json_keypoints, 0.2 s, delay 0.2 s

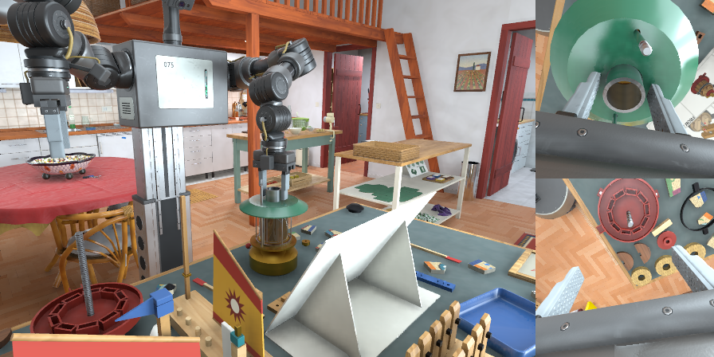R 481 -449 400, 0 0 -100, 96 -29 0, 110. L 543 41 222, 0 0 -100, 97 23 0, 60. Base. Camera 1194 -589 490, -71 66 -24, 68 73 0
{"right": {"points": [480.6, -448.8, 519.9, 418.5, -430.4, 399.8, 543.1, -467.7, 400.1]}, "left": {"points": [543.0, 41.1, 342.3, 581.7, 50.5, 222.2, 504.1, 32.0, 222.3]}, "base": [0.0, 0.0, 0.000]}

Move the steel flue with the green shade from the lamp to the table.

{"right": {"points": [479.9, -448.7, 520.2, 417.8, -430.5, 400.0, 542.4, -467.8, 400.4]}, "left": {"points": [542.9, 40.9, 340.5, 562.4, 45.4, 220.5, 523.7, 36.2, 220.4]}}
